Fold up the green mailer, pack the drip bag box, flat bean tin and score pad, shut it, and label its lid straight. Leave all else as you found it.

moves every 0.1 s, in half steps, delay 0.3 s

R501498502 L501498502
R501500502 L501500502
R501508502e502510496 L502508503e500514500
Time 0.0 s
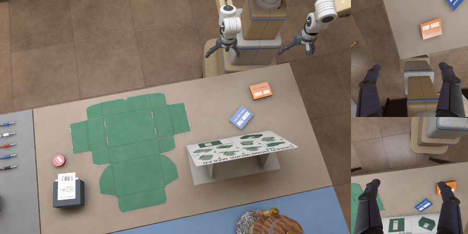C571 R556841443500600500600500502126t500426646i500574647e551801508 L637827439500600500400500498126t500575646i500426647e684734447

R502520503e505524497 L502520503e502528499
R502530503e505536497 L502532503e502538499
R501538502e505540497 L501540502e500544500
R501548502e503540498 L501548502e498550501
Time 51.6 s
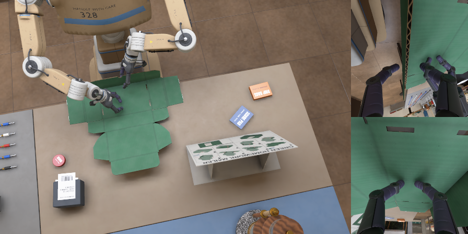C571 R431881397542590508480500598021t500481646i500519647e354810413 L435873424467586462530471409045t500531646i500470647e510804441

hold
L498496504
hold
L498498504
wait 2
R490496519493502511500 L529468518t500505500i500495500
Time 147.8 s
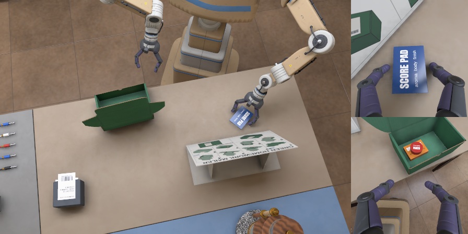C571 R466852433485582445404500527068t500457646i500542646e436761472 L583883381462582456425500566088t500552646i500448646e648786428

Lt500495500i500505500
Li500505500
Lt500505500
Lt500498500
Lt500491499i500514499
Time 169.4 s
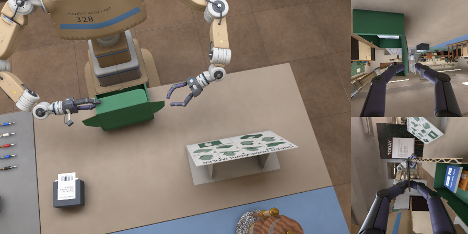C571 R416827378599501513498600507000t500493646i500506646e309809413 L495839386416538460543500410022t500520646i500481647e543793470

R498496501
hold
R498498504t500518490i500475485
Rt500506497i500491496
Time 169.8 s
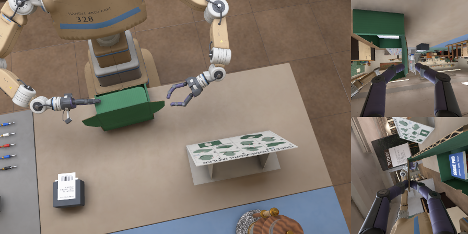C571 R416824378599505509493595531000t500493646i500506646e306808415 L495839386416538460543500410022t500520646i500481647e543793470

Rt500499500i500501500
Rt500497500i500503500
Rt500495500i500505500
Rt500488499i500513500
Rt500488499i500511500
Rt500490498i500508500
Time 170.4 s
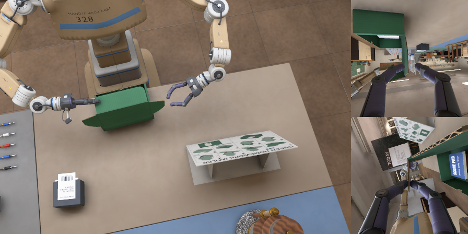C571 R416824378599505509493595530003t500489647i500509646e306808415 L495839386416538460543500410022t500520646i500481647e543793470

Rt500498499
Rt500502500
Rt500504501
hold
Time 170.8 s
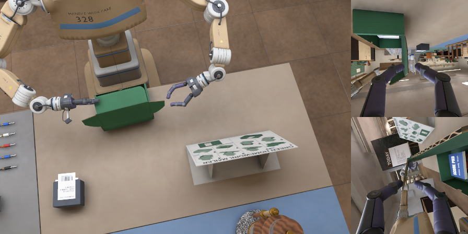C571 R416824378599505509492595530025t500477645i500519646e306808415 L495839386416538460543500410022t500520646i500481647e543793470

Rt500503500
hold
hold
hold
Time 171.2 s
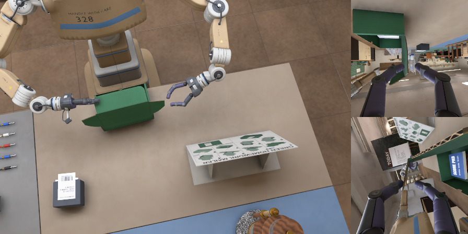C571 R416824378599505509493595530023t500479646i500519646e306808415 L495839386416538460543500410022t500520646i500481647e543793470

Rt500502499
hold
R494498501
R465498495503500501500t500502500
R433498488
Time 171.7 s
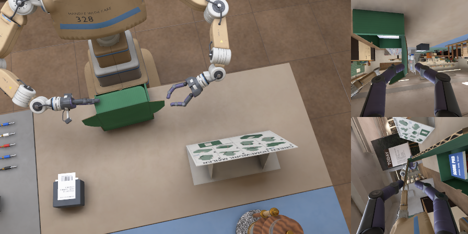C571 R416824378599505509493595530022t500480646i500519646e306808415 L495839386416538460543500410022t500520646i500481647e543793470

R418498483508502502500
R421500479516504504500t500499500
R434506474528506509500
R452512470540508514500
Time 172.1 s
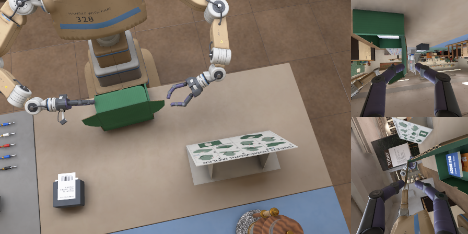C571 R409824377599505509492595532021t500482646i500519646e302806417 L495839386416538460543500410022t500520646i500481647e543793470

R462514467547512514500
R470514469547512514500
R473514469549512516500
R478516474550512517500
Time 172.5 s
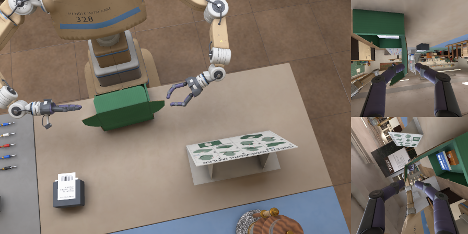C571 R394826370599511505488583555022t500481646i500519646e297802419 L495839386416538460543500410022t500520646i500481647e543793470

R484516477550512517500
R492518482550512517500
R502520487549512516500
R509520492547512517500 L497498502
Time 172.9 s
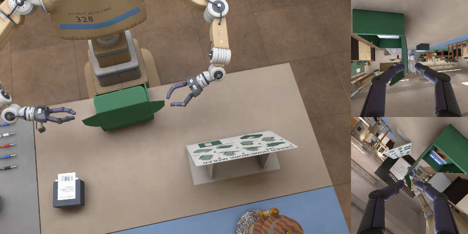C571 R388830364598520502486560579022t500481646i500519646e298800417 L495839385416538460543500410022t500520646i500481647e543793470

R518520494547512517500 L484498500
R525520499544510516500 L473496497
R535512505531506510500 L467496496500498500500
R544506512517504506500 L466498497
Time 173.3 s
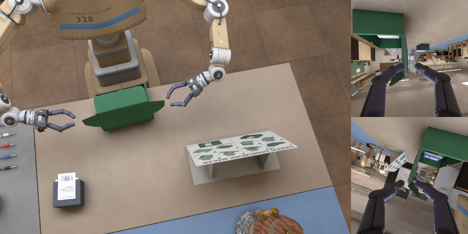C571 R389836360595532503490520597022t500481646i500519646e304799412 L495839385416538460543500410022t500520646i500481647e543793470

R549500516 L467498499
R546496515 L467496499
R529496511 L478498499
hold
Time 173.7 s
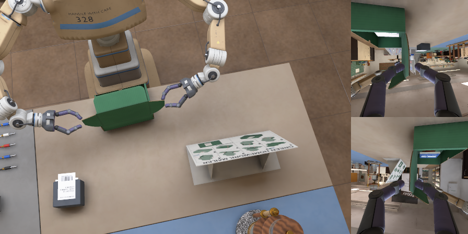C571 R395839360593537506493500600022t500481646i500519646e309799409 L489839384417538460544500410022t500520646i500481647e542795470

hold
hold
hold
hold
